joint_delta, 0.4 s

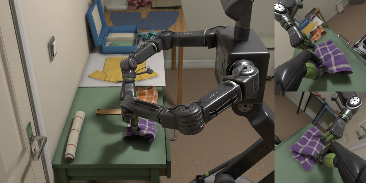R joints 80 24 -89 80 106 -55 -44, 502 4 865, 1 1 -100, -1 100 1, 0, tips 16 55 122, 27 49 125, 5 40 122, -11 43 56, -22 42 51. L joints 82 46 -95 90 115 -53 -55, 486 139 854, 0 -1 -100, -6 100 -1, 3, tips 14 -41 123, 24 -60 125, 6 -58 126, -10 -43 56, -22 -42 51. Torso joints 385. Base. Camera 398 1498 1828, 4 -87 -50, -100 -3 -3

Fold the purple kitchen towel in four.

R555509512539525456530501t502515493i493487495m500496498r500500500l500500500 L571521495543514462551497t503480491i498512496m499513494r500500500l500500500 T501 B500500500
